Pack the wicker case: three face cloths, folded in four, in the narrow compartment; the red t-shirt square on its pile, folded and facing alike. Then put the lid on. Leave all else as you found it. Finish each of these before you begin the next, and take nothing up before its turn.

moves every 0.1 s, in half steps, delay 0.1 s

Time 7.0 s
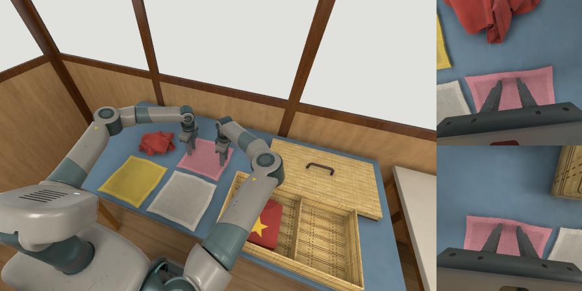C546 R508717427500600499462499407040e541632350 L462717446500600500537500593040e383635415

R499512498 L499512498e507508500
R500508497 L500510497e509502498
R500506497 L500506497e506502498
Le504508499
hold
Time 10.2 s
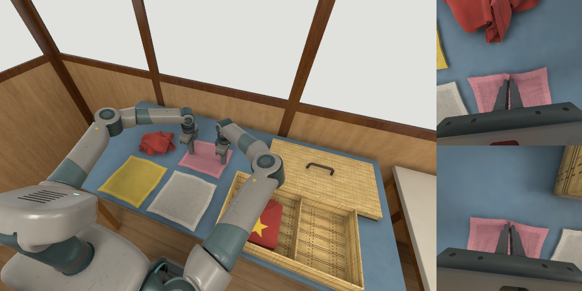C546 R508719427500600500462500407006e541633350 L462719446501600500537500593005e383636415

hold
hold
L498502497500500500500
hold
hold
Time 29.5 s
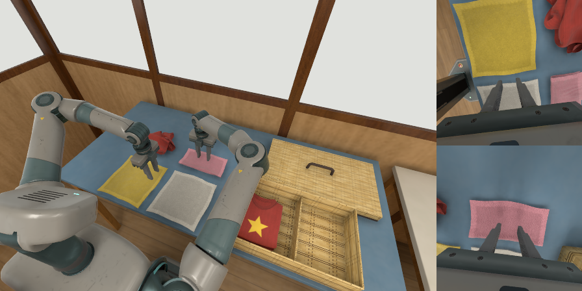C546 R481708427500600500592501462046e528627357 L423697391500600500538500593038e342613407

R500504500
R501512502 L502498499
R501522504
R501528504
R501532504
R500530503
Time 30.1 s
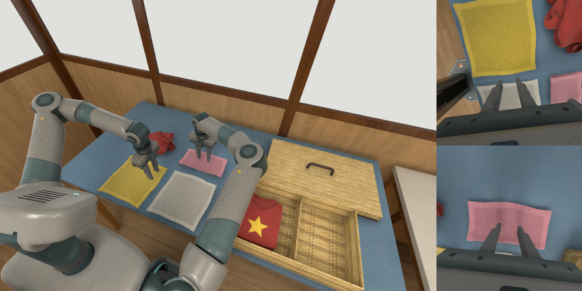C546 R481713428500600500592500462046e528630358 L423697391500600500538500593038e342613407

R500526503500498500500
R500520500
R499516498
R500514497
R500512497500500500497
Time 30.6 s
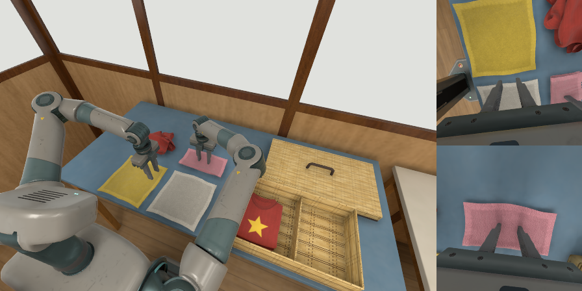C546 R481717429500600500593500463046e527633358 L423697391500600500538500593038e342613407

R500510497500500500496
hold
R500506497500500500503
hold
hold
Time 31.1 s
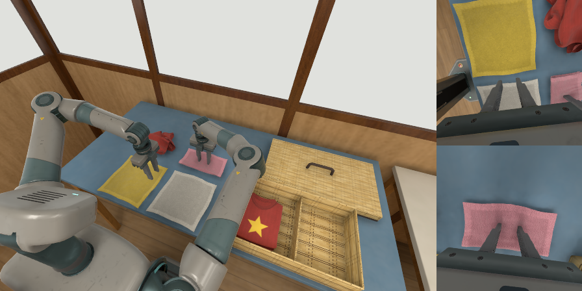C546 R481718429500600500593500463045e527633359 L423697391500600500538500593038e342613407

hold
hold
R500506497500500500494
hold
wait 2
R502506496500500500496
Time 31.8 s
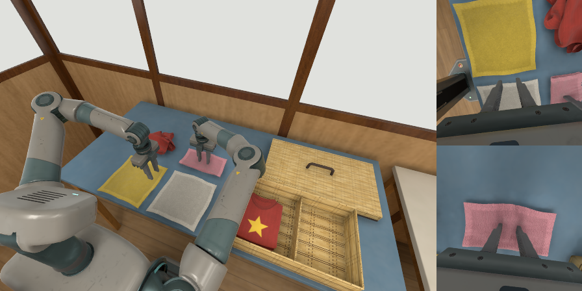C546 R481718429500600500593500463040e527633359 L423697391500600500538500593038e342613407

hold
hold
hold
R500506497500500500495
hold
hold
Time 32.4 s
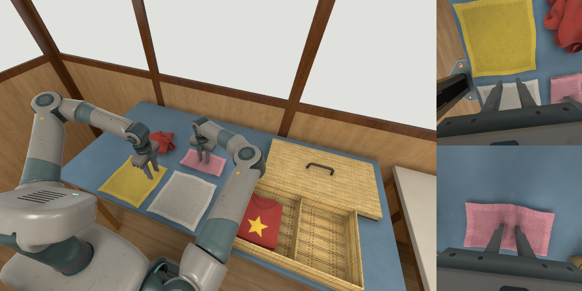C546 R481718429500600501593500463032e527633359 L423697391500600500538500593038e342613407

hold
R500506497500500500495
hold
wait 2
R502506496500500500496
hold
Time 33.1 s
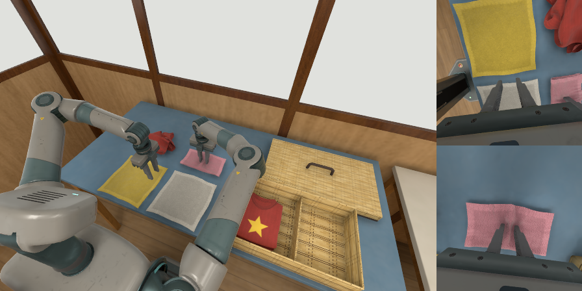C546 R481718429500600501593500463024e527633359 L423697391500600500538500593038e342613407

hold
hold
R500506497500500500494
hold
hold
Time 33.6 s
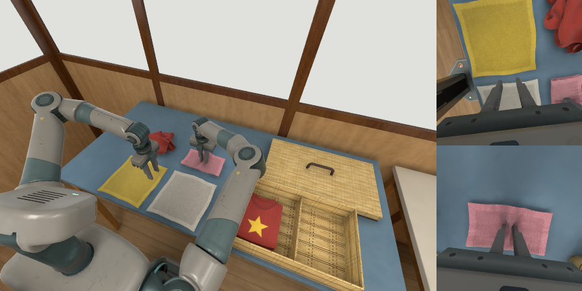C546 R481718429500600501593500463019e527633359 L423697391500600500538500593038e342613407

hold
R502506496498500501496
Re494504505
hold
hold
R500506497500500500492
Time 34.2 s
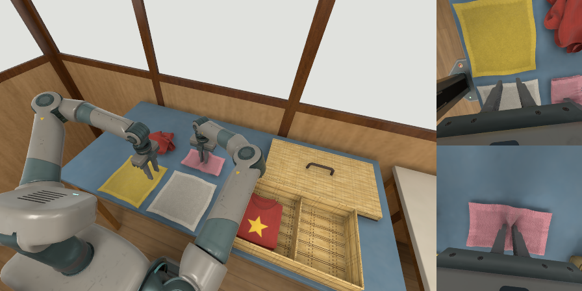C546 R481718429499600500593501463017e527633359 L423697391500600500538500593038e342613407

R500506497500500500492
R502508496500500500494
R502508496500500500494
R502506496499500498495
R502508496499500498495
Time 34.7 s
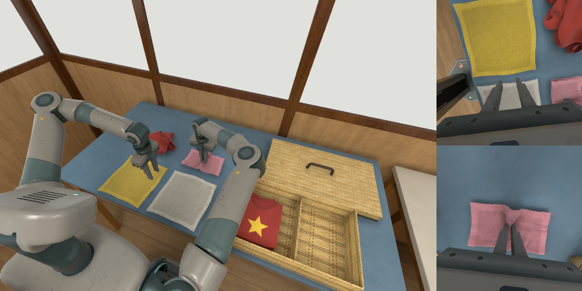C546 R481718429500600501593501463010e527633359 L423697391500600500538500593038e342613407

R500508497500500500495
hold
hold
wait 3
R502504496
R502498496
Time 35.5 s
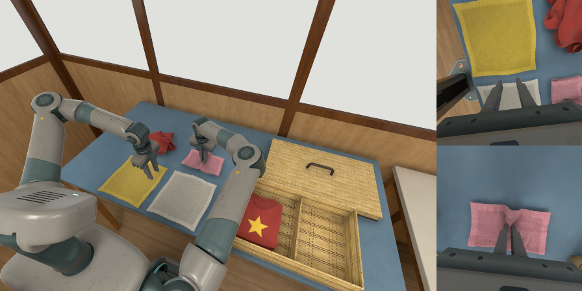C546 R481718429500600501593500463010e527633359 L423697391500600500538500593038e342613407

R502488496
R502478499
R502464499 L500498497
R500454497
R500446497
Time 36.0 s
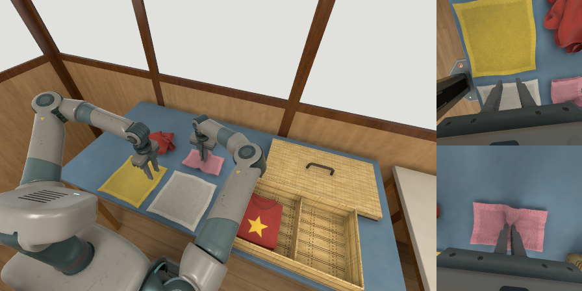C546 R481713429500600500593500463009e527630358 L423697391500600500538500593038e342613407

R500444497
R500442497
R500442497
R500444497
R500444497
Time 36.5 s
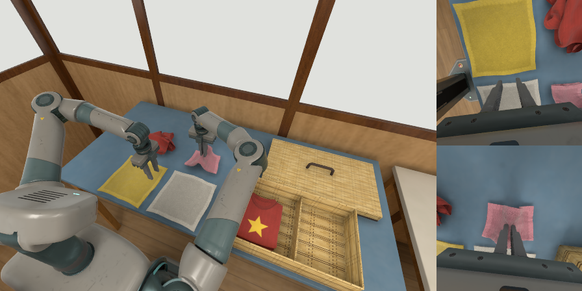C546 R481702429500600500593501463009e527624357 L423697391500600500538500593038e342613407

R502442496500502500500
R504442492
R506438488499504498500e495464491
R508434484500506500500
R509430483500510500500
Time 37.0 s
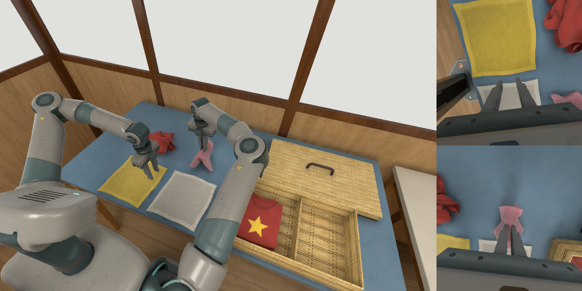C546 R482689427500600500592500461009e527616355 L423697391500600500538500593038e342613407

R511428479500512500500
R513426477500512500500
R513428475500512500500
R512432476500512500500
R512438476500512500500
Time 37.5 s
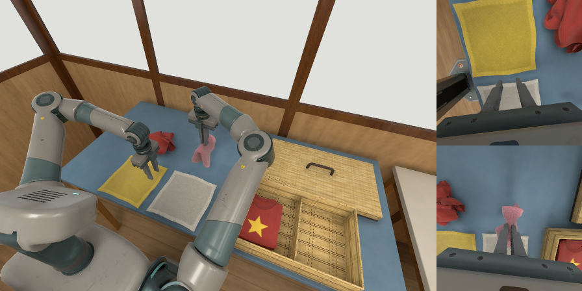C546 R484674423500600501588500453009e529608350 L423697391500600500538500593038e342613407

R511444479500512500500
R510452480498510501500
R506464485
R504474489500506500500
Re495490496
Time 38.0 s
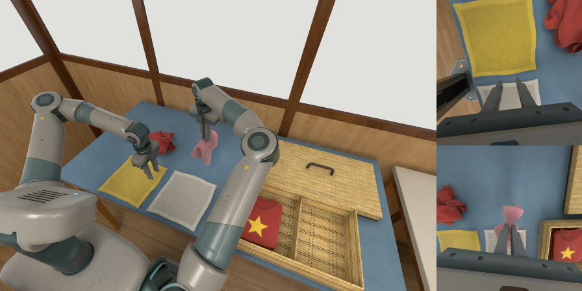C546 R486665420500600500585500448009e530603347 L423697391500600500538500593038e342613407

hold
hold
hold
hold
hold
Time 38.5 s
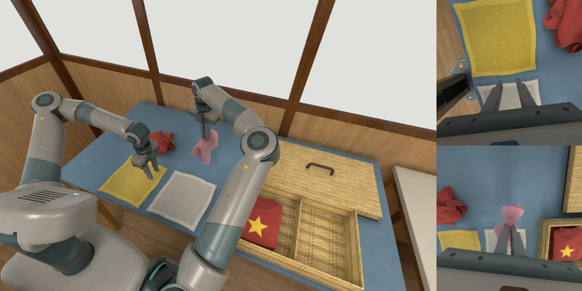C546 R486664420500600500585500447009e530602346 L423697391500600500538500593038e342613407

hold
hold
hold
hold
hold
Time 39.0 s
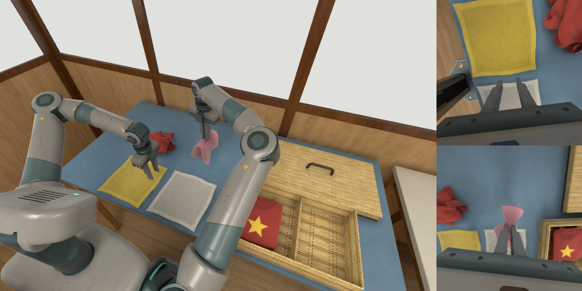C546 R486664420500600500585500447009e530602346 L423697391500600500538500593038e342613407

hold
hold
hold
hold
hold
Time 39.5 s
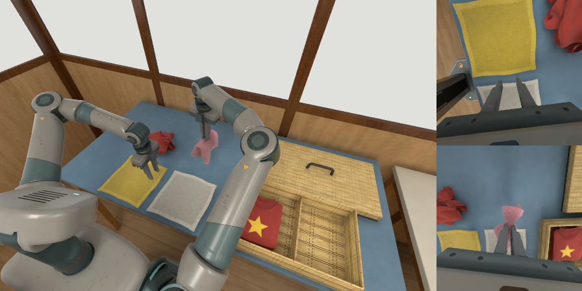C546 R486664420500600500585500447009e530602346 L423697391500600500538500593038e342613407

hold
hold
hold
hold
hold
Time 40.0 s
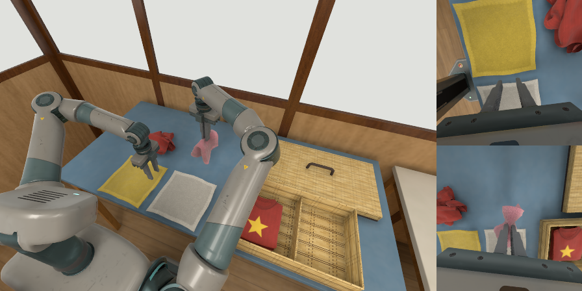C546 R486664420500600500585500447009e530602346 L423697391500600500538500593038e342613407

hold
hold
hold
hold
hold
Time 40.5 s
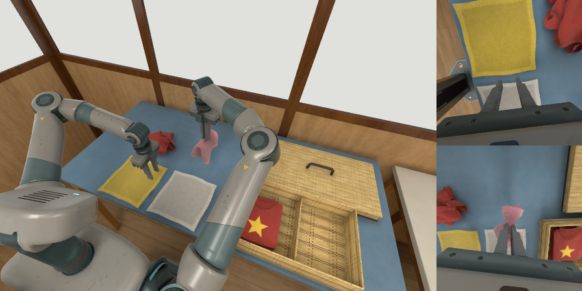C546 R486664420500600500585500447009e530602346 L423697391500600500538500593038e342613407

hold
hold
R505496494500502500500
R513494490500504500500
R524490482500506500500
R536486475500510500500
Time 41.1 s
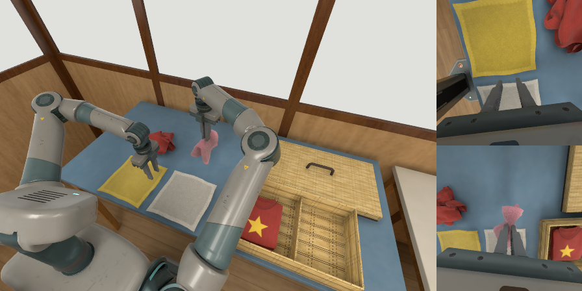C546 R487664419500600500584500446009e531602345 L423697391500600500538500593038e342613407

R547482466500514500500
R555480460500516500500
R563478454500520500500
R571476448498522501500
R577474446498524501500e553486444
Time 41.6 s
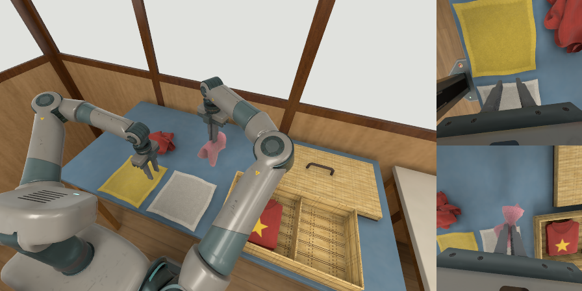C546 R496661413500600501579500439009e539600339 L423697391500600500538500593038e342613407

R583476444498524501500
R586476441499526498500
R586478439499526498500
R588482440499526498500
R586484441500526500500
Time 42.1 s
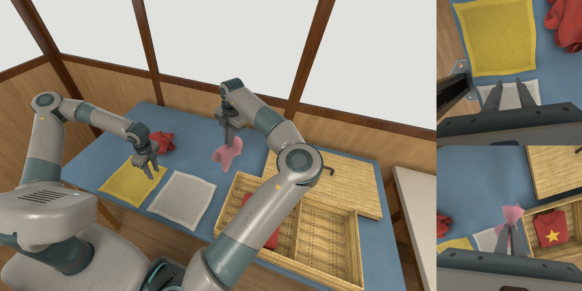C546 R513656401500600500567500425009e551598325 L423697391500600500538500593038e342613407

R584490445500526500500e545504437
R583492447500526500500e542504437
R586496444499526498500e541506438
R592496442499526498500e543512434
R599498439499528498500e543516431
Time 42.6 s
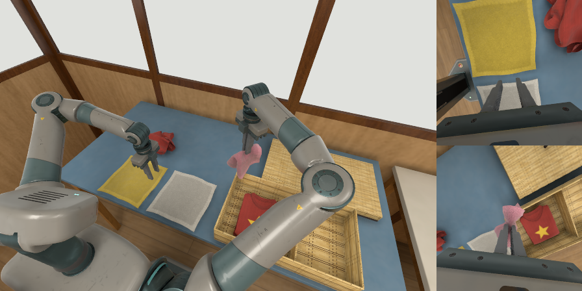C546 R533654389500600500550500413008e564599307 L423697391500600500538500593038e342613407

R605498437500530500500e542520427
R612498432500532500500e541522425
R616498428500534500500e538524425
R619496429499534498500e535524428
R621498427499534498500e532526430
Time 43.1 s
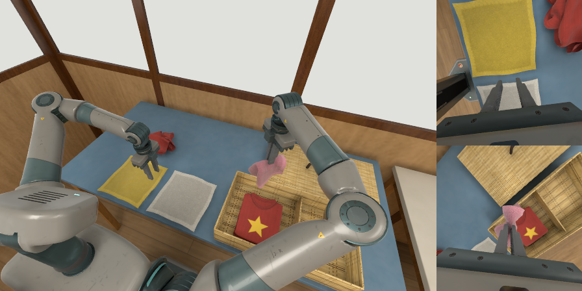C546 R557654375500600501529501404008e573603290 L423697391500600500538500593038e342613407

R620498430499536498500e527526436
R620498430499536498500e522526437
R617498433499534498500e518524448
R611498435499532498500e515522451
R604498438499532498500e512520460
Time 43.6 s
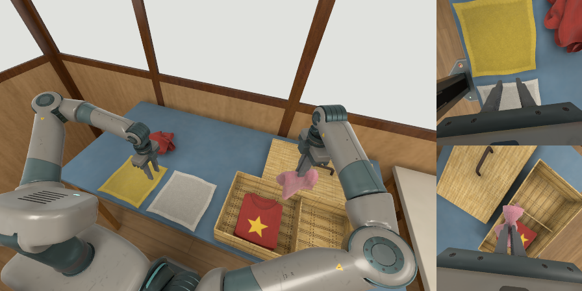C546 R580654362500600500507500400008e577608279 L424697391500600500538500593038e342613407

R596498444499530498500e509518465
R587496449499528498500e507514477
R577496456499526498500e504510482
R565496463500522497500
R551498471500520497500
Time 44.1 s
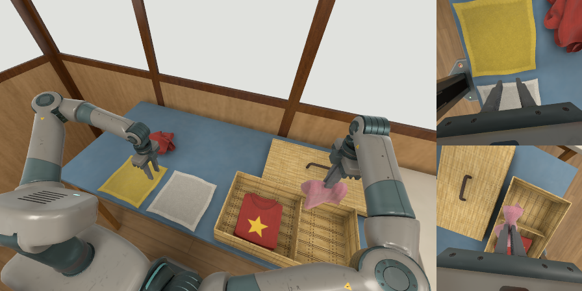C546 R603655349500600500484500401008e580612271 L424697391500600500538500593038e342613407

R537498479500516497500
R526502485500514500500
R517510489500512500500
R512520493502510499500
R511530494503510498500
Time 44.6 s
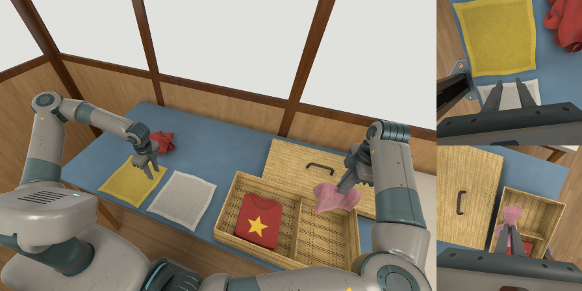C546 R610656345500600500473500404008e580614269 L424697391500600500538500593038e342613407

R511538494505508496500
R511546494506510498500
R509552495506508498500
R508554497506508498500
R508556497506506498500
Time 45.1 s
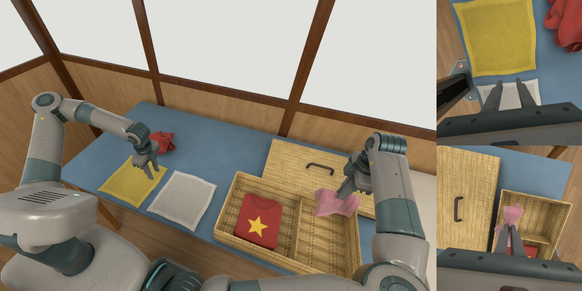C546 R613664345502600503468503405008e582618266 L424697391500600500538500593038e342613407

R506554498506506498500e506522485
R506552498506506498500
R503546498504506499500
R502538499504504499500
R500528497504504499500
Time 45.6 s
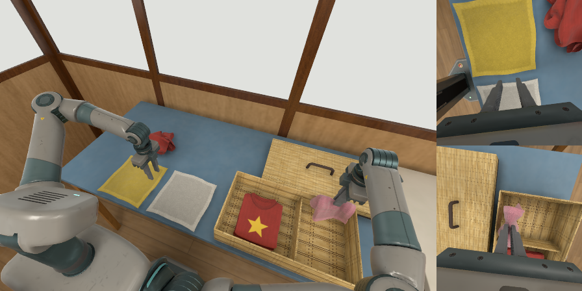C546 R615677344503600507463507407008e584624261 L424697391500600500538500593038e342613407

R499518498
R499508498
hold
hold
hold
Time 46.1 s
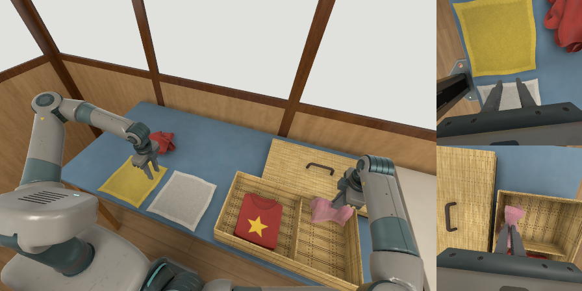C546 R615681344504600508462509408008e584626259 L424697391500600500538500593038e342613407

hold
hold
hold
R496496501
hold
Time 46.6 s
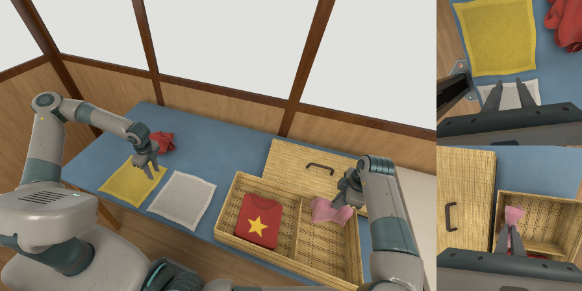C546 R615681344504600508462509408008e584626259 L424697391500600500538500593038e342613407

hold
hold
hold
hold
hold
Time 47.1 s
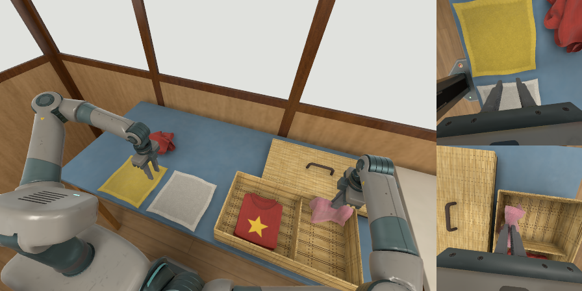C546 R615681345504600508462509408008e584626260 L424697391500600500538500593038e342613407

hold
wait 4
R496502495502500499500
R494506492
R491516489504500499500
R489522486506500498500
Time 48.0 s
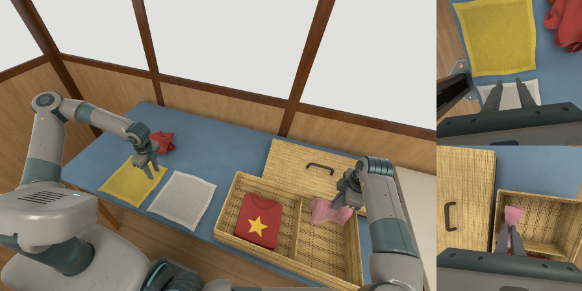C546 R614682344504600509463510408008e584627258 L424697391500600500538500593038e342613407

R488528481508500497500
R489528479508500497500
R487528477508500497500
R486528475506500498500
R485530471506500498500
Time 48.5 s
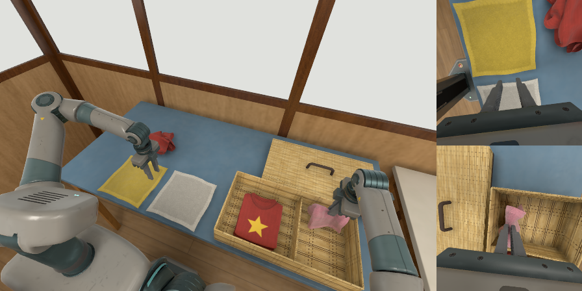C546 R612689339506599514463515408008e584633249 L424697391500600500538500593038e342613407

R484530467507500500500
R484532462507500500500
R481532459506500498500
R481532459506500498500
R481530459506500498500
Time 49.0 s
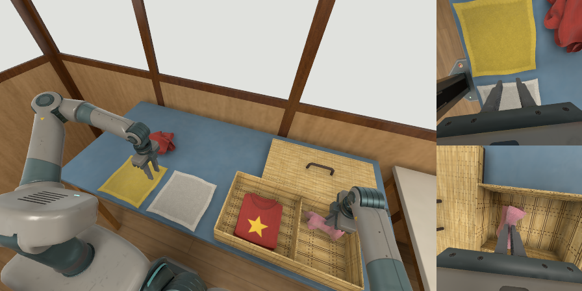C546 R610695333507598518463519409008e583640240 L424697391500600500538500593038e342613407

R482530461506500498500
R482528461
R484528462503500498500
R484526462
R482528463504500499500
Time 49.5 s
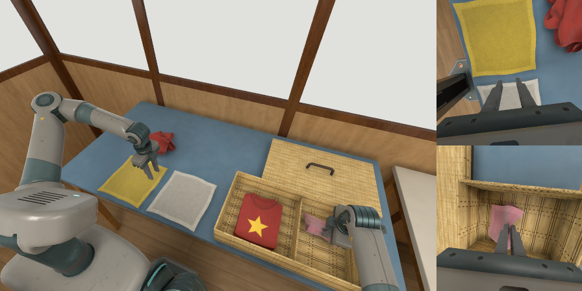C546 R606703324509597521464523410008e580649228 L424697391500600500538500593038e342613407

R482528463
R482528461e481538459
R482528461502500499500
R483526465
R484524467503500498500
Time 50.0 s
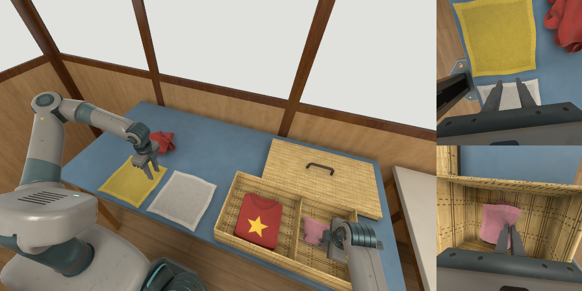C546 R603709316509597523464525410008e576657219 L424697391500600500538500593038e342613407

R485522471
R488518474
R490512480
R492508486
hold
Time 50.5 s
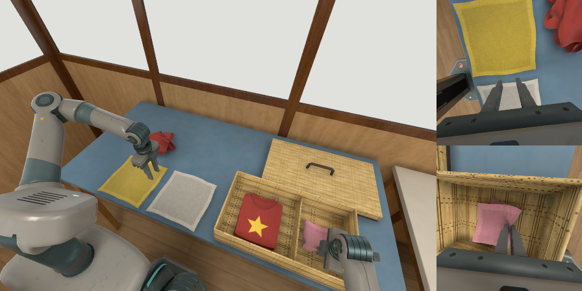C546 R601713311510597524464526410008e573661213 L424697391500600500538500593038e342613407

hold
R498498497
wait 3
R498496497
R497494492
R494490489
R491488485
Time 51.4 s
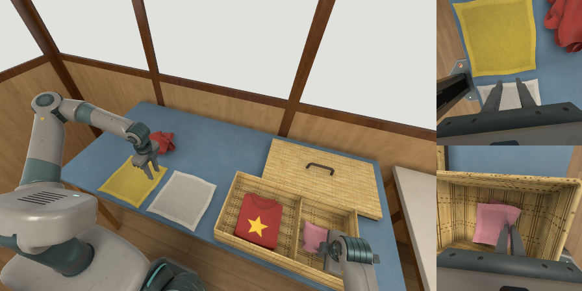C546 R600713310510597524464526410008e572662212 L424697391500600500538500593038e342613407

R491486482
R491486482
R493486485e494512492
R494490489e495512494
R495494494
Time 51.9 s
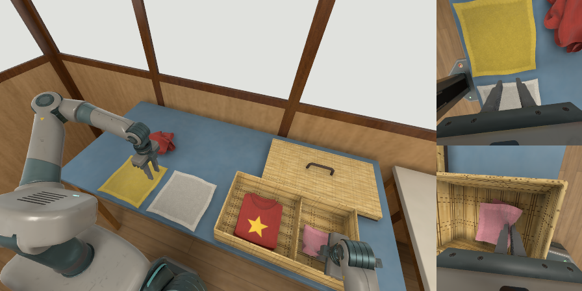C546 R599711307510597524464526410008e571664210 L424697391500600500538500593038e342613407

hold
R496496498
hold
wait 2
R500490503500502500500
R502482506498504501500
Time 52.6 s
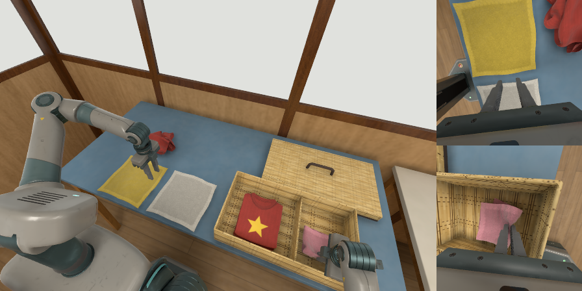C546 R599710306510597524464526410008e570664210 L424697391500600500538500593038e342613407

R504470512495506504500
R505458516492508506500
R507446522489510506500
R508436527488512507500
R509430528488516507500
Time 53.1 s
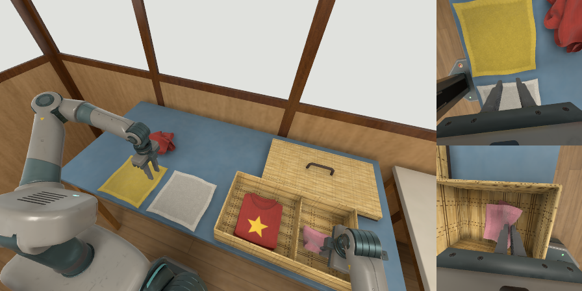C546 R600702310507598517458519411008e576656218 L424697391500600500538500593038e342613407

R510426530486518508500
R509424528486518508500
R509424528488520507500
R507430525489520506500
R506434521491522505500
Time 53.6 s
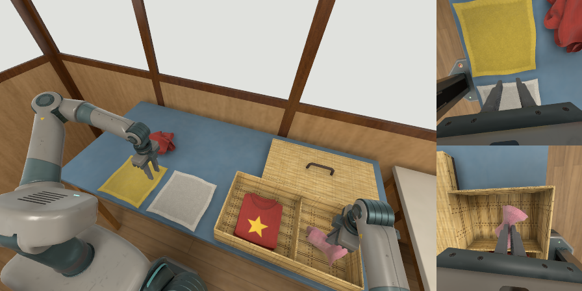C546 R603687316503600507445508417008e581644232 L424697391500600500538500593038e342613407

R503442518492524503500
R501444514495526504500
R498446514497530502500
R495446514497534502500e504462535
R494446515496540501500e503462533
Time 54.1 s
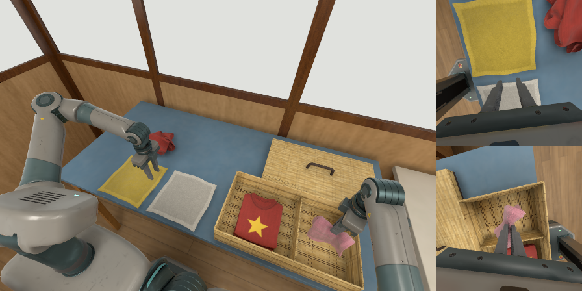C546 R603675320501600503430503429008e583637240 L424697391500600500538500593038e342613407

R491446515496542501500e500458530
R489450516498544501500e500464530
R488452514498544501500
R485458514498546501500
R483464513498544501500
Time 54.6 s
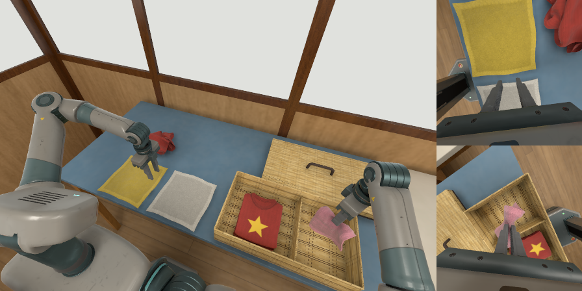C546 R602665323500600501411501455008e583629246 L424697391500600500538500593038e342613407

R481474512498542501500
R479480509498540501500
R475488510500538500500
R469494512500538500500
R460498513500538500500
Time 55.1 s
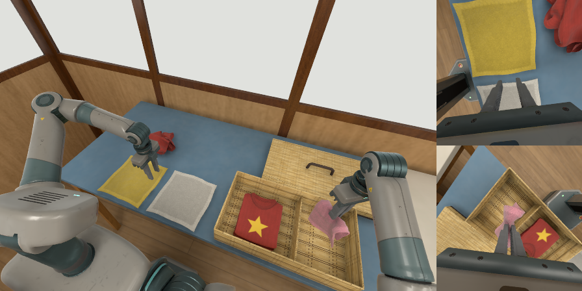C546 R597662326500600500402500483008e583627249 L424697391500600500538500593038e342613407

R452498517500538500500
R443498521500540500500
R437500523500540500500
R435500524500538500500
R433502524500536500500e498480517
